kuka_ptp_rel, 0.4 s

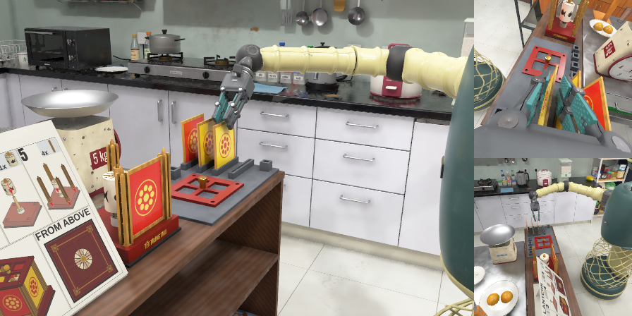R joints 89 60 92 97 134 64 -60, 767 -221 153, 0 78 -63, 100 -4 -4, 22. Torso joints 538. Base. Camera 209 947 468, 38 -87 -31, -91 -41 1

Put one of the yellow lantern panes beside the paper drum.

PTP_REL {A1 -1.88, A2 -0.31, A3 0.89, A4 0.35, A5 -0.94, A6 -0.78, A7 -0.07}
